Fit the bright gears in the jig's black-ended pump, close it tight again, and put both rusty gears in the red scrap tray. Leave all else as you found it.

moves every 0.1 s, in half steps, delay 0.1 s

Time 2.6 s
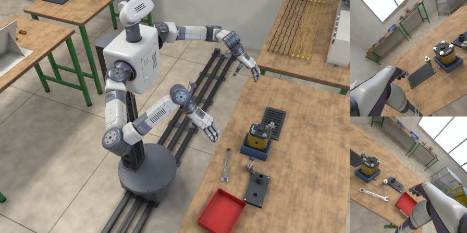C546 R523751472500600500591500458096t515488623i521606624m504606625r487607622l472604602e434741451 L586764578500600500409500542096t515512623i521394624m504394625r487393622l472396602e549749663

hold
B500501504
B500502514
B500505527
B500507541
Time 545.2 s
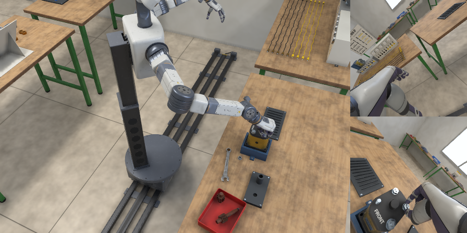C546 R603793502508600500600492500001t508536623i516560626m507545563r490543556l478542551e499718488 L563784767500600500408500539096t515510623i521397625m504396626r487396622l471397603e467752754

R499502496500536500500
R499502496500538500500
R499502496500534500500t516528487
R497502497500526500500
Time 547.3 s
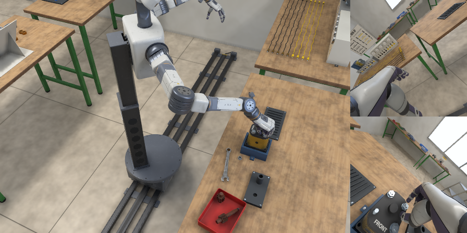C546 R602792502507600498596493473016t518524625i516567626m507543570r490541562l478539557e500719488 L563784767500600500408500539096t515510623i521397625m504396626r487396622l471397603e467752754

R406488483501518504500t496504500m500500502r500500502
R389518480501524504500m500500502r500500502l501500501
R398544480501526504500l501500501
R427578486503528506500m499501501r500499501
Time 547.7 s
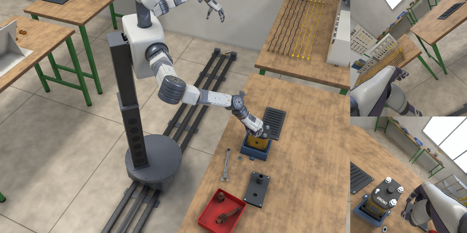C546 R584790499505600498591494460012t516527625i515566625m507543573r490541565l479539559e491705489 L563784767501600500408500539096t515510623i521397625m504396626r487396622l471397603e467752754

R458604490504530507500l500500501
R483618496504528504500
R494616497501524504500
R497596500501518504500
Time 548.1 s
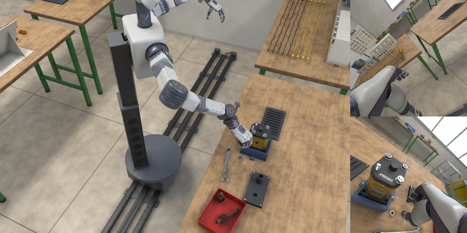C546 R576810497502600499582498443013t516527625i515566625m506543574r490540566l479539560e492710487 L563784767500600500408500539096t515510623i521397625m504396626r487396622l471397603e467752754

R500570500500514503500
R501542501500510500500
R500524500500506500500
R500510500
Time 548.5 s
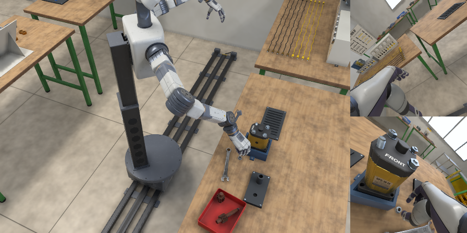C546 R576823497500600500577500436013t516527625i515566625m506543574r490540566l479539560e498721487 L563784767500600500408500539096t515510623i521397625m504396626r487396622l471397603e467752754

hold
R500500500
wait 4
R499514501500496500500
R499528501500494500500
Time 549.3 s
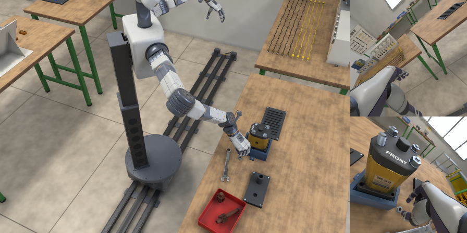C546 R576824497500600500577500436013t516527625i515566625m506543574r490540566l479539560e499722487 L563784767500600500408500539096t515510623i521397625m504396626r487396622l471397603e467752754

R499540501500492500500
R500540500500494500500
R500536500
R499528501
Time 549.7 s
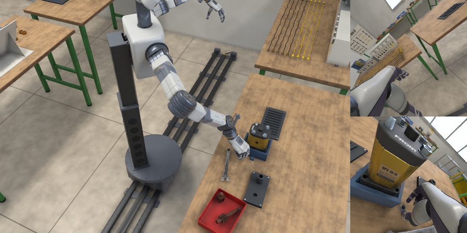C546 R576831497500600500579500439013t516527625i515566625m506543574r490540566l479539560e501725488 L563784767500600500408500539096t515510623i521397625m504396626r487396622l471397603e467752754

R499516501
hold
hold
Rt500506500i500496500
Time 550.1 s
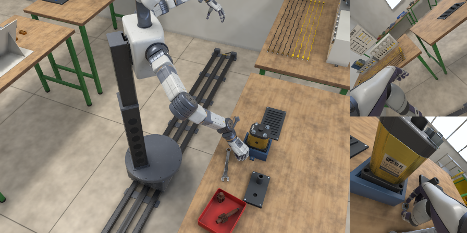C546 R576834497500600500579500439013t516527625i515566625m506543574r490540566l479539560e502728488 L563784767500600500408500539096t515510623i521397625m504396626r487396622l471397603e467752754

hold
Rt500506500i500496500
Rt499504500i500495500
Rt500504499i500497499
